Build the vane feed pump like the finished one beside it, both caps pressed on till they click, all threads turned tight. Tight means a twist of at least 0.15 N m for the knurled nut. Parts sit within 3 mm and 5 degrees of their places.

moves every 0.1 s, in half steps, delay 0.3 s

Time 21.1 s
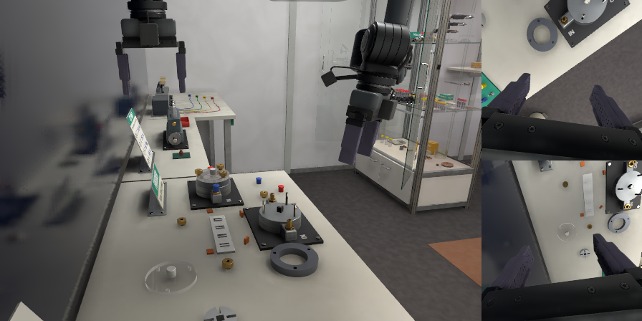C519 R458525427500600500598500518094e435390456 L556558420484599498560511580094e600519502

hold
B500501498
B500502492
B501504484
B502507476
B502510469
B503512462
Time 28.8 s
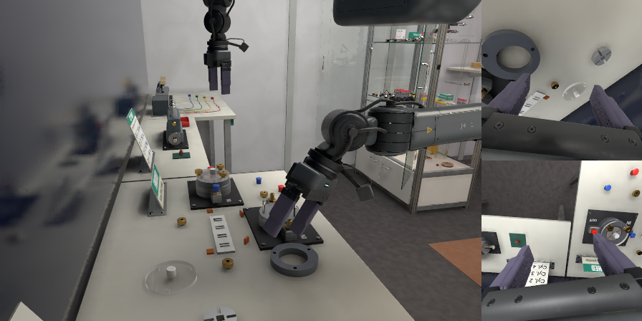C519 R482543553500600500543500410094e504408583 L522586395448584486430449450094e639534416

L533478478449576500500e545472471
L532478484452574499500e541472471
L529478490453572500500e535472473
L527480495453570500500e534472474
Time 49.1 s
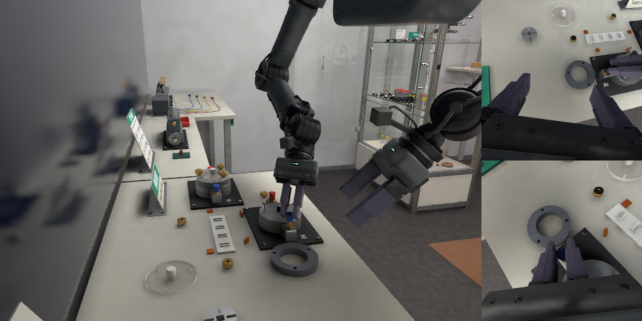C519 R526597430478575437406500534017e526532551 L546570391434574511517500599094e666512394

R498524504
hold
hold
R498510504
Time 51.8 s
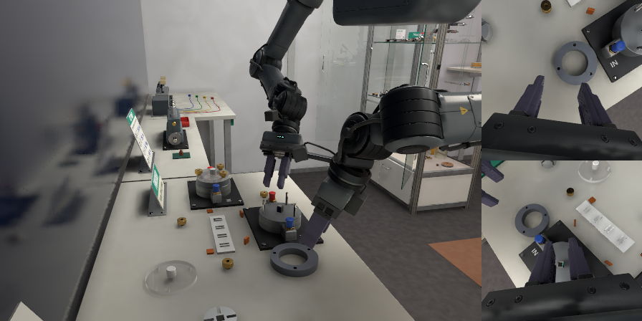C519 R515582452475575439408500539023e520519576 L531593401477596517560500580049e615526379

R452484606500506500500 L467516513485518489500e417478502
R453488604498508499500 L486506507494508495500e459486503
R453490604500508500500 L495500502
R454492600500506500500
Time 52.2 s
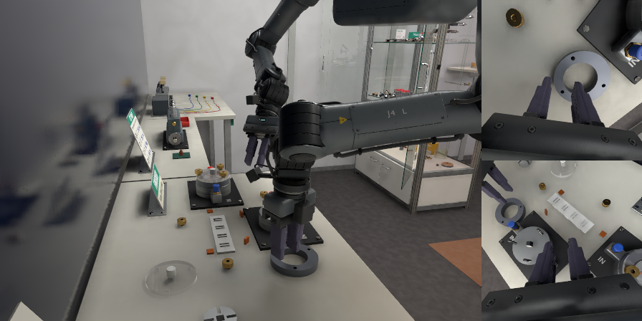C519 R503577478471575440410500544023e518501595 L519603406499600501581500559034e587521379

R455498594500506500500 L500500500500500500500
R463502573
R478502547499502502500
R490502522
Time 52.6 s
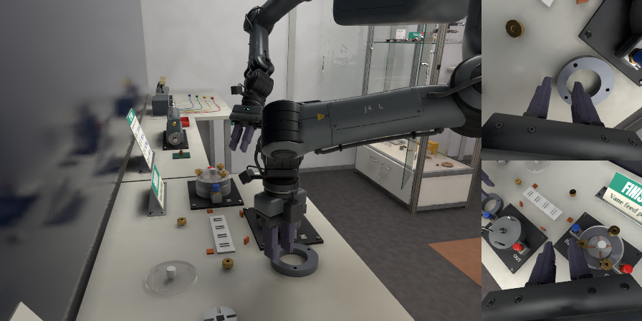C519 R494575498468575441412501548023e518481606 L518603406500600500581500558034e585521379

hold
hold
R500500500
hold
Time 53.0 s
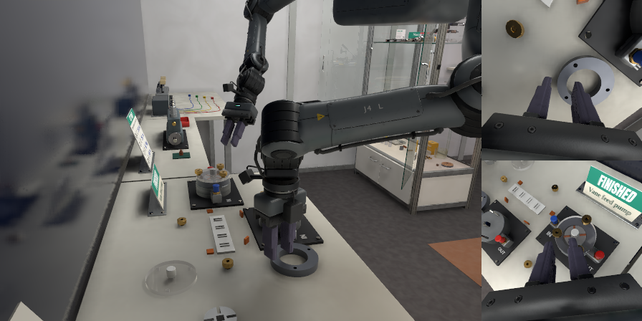C519 R490575507467574442413500550023e518476608 L518603406500600500581500558034e585521379

L502504501
L503514499
L503526499
L502532501
L502530501
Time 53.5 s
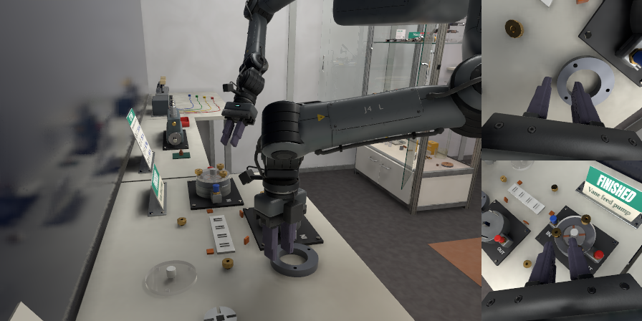C519 R490575507467574442413500550023e518476608 L518604406500600500581500558034e586521379

L502524501
L500516500
L498508499
hold
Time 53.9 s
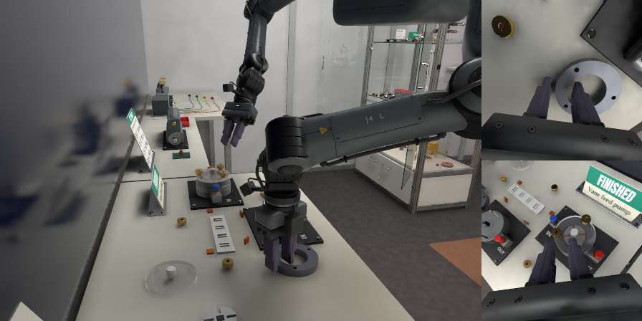C519 R490575507467574442413500550023e518476608 L519611406500600500581500558034e586522380

hold
L500500500500500500467
hold
hold
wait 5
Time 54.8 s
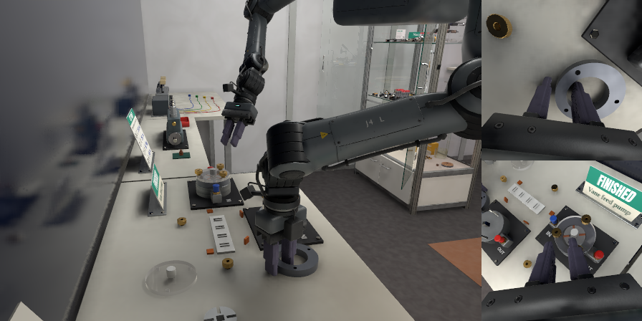C519 R490575507467574442413500550023e518476608 L519612406500600500581500558034e586522380

hold
hold
hold
hold
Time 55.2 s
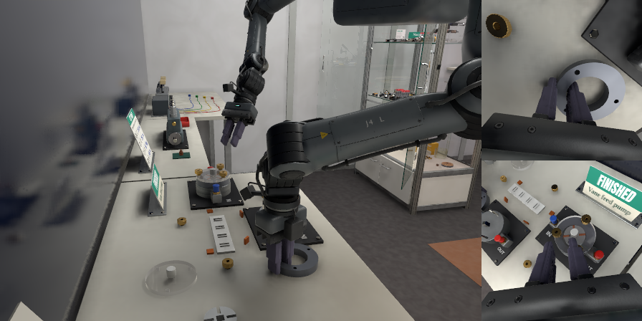C519 R490575507467574442413500550023e518476608 L519612406500600500581500558019e586522380

L500484500
L500466500500496500500
L499438502503476499500
L497414505503456499500e481474475
L497410510501444498500e458440444
L502416510501440498500e444414431
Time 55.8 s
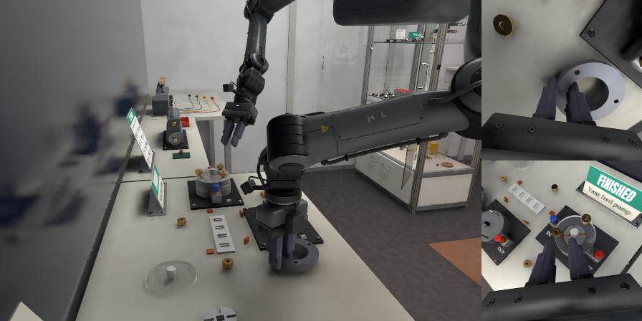C519 R490575507467574442413500550023e518476608 L519602407499600501573500568019e587521379

L506420512501436498500e445406438
L510414520502430496500e444402451
L510410529502424496500e443400462
L513410537501422498500e443402475
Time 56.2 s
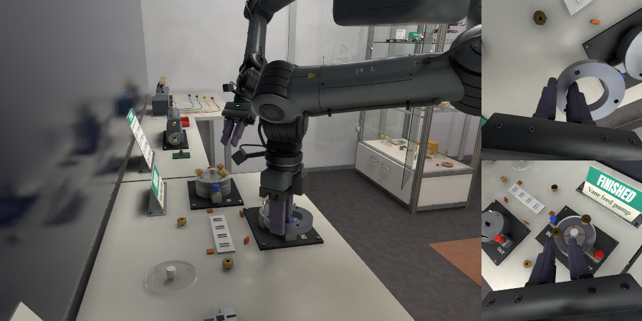C519 R490575507467574442413500550023e518476608 L519587409498600500541501591019e577505366

L515412547503420499500e443408488
L520422560504418497500e438412504
L522442575504418497500e432420523
L525464587503418499500e427430541
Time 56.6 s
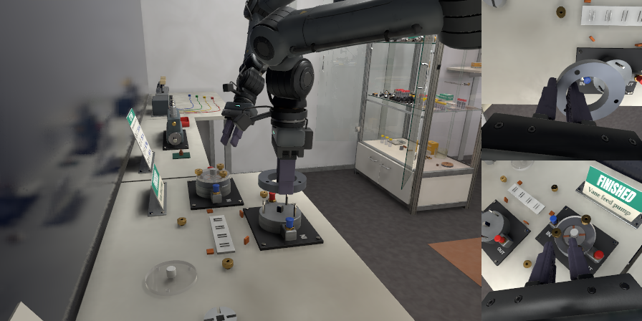C519 R490575507467574442413500550023e518477608 L522568417499600499483500599019e565485361

L529502593503414499500e422442560
L529538592503408499500e424460575
L525568578502406501500e445508573
L517586561502406501500e477562558
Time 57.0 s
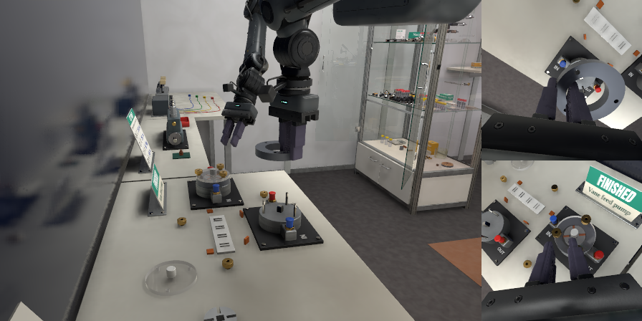C519 R490575507467574442413500550023e518477608 L528563438500600499422500562019e549470370

L515592547502410501500e500586542
L510588536502420501500e511582532
L505566522501448503500e512558521
L504540511501474503500
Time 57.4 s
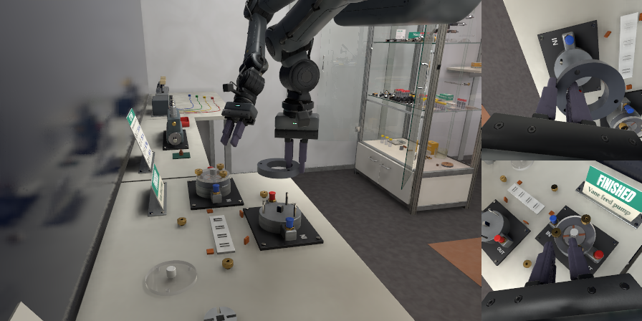C519 R490575507467574442413500550023e518477608 L532580449501600499400501505019e541480384

L501514503
L498502499499498502500
hold
hold
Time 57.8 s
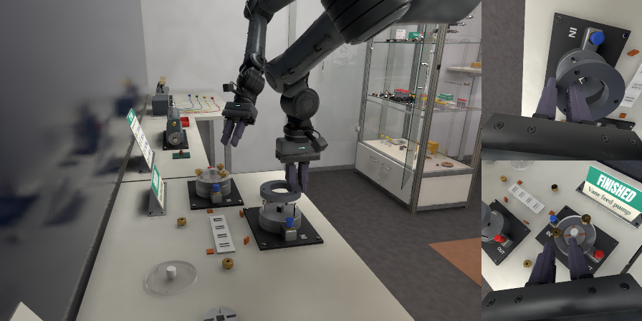C519 R490575507467574442413500550023e518477608 L533590453501600500402501479019e543489387

hold
L501496498500500504500
L501500498
L501508498
L498514499
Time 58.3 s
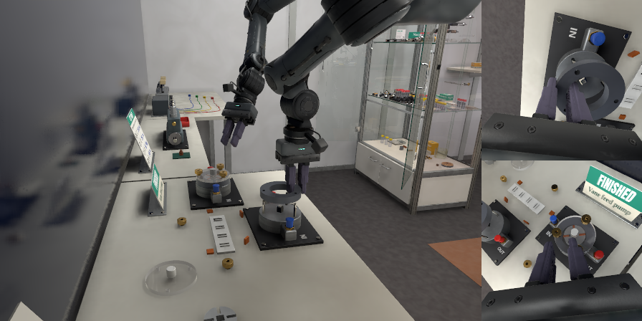C519 R490575507467574442413500550023e518477608 L533591453500600500402500479019e543489387

L498520499
L498526499
L500526500
L498524499
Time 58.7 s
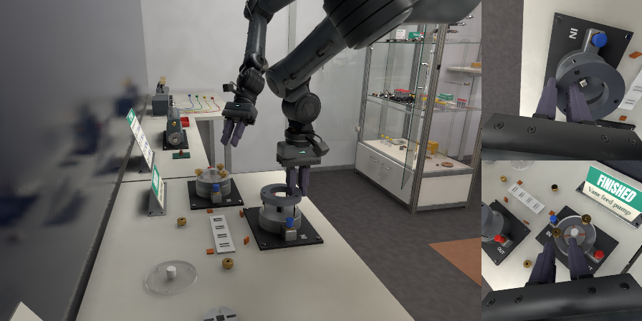C519 R490575507467574442413500550023e518477608 L533593453500600500402500479019e544491387

L498520499
L500514500
L500506500
hold
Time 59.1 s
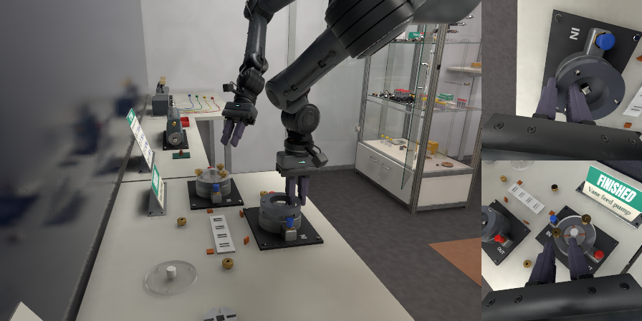C519 R490575507467574442413500550023e518477608 L533600452500600500402500479019e545494389

hold
L498500499500500500510
L498500499500500500507
L498498499499500502500
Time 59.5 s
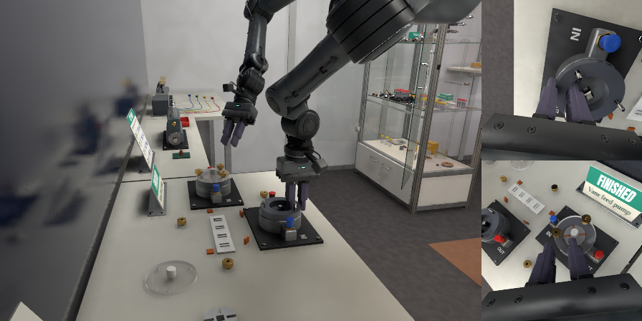C519 R490575507467574442413500550023e518477608 L533602452500600500402500479019e546495389

L500498500
hold
hold
hold
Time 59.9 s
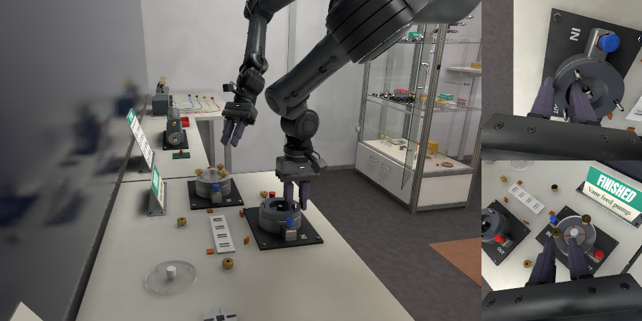C519 R490575507467574442413500550023e518477608 L533601452499600500402499479026e546495389

hold
L500484500
L497466496500502500540
L488452479494506499500e484462492
L480446455486512498500
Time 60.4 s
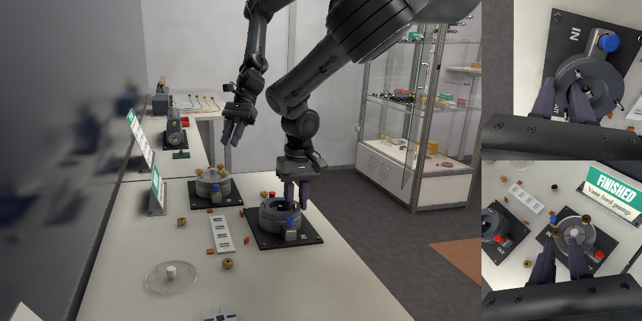C519 R490575507467574442413500550023e518477608 L533601452499600500402499479026e545494389

L466460424478522496500
L454482396469528496500
L446500386466530497500
L443508387467530500500
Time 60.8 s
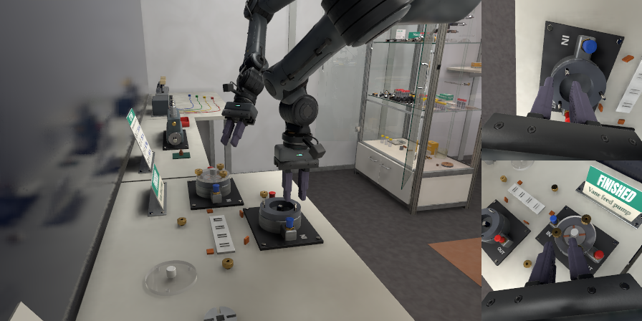C519 R490575507467574442413500550023e518476608 L529590443500599490401499489049e542485387

L443514387466530502500e486480511
L445520387467530504500e489490513
L443520388468530507500e496500509
L442520390467532509500e510518494
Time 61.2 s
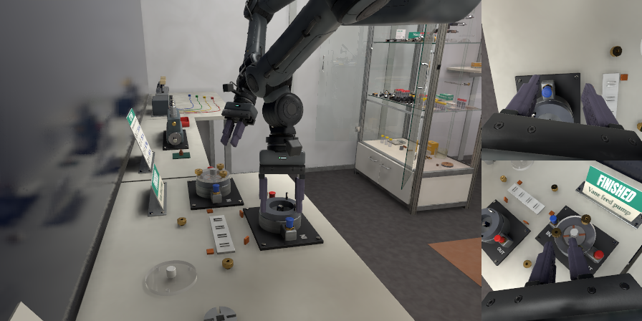C519 R490575507467574442413500550023e518477608 L518591420497595468400500510066e539480388

L440522389468532511500e527538475
L443524391469530514500e540546462
L445520396471528515500e541538460
L450518405473526514500e534524465
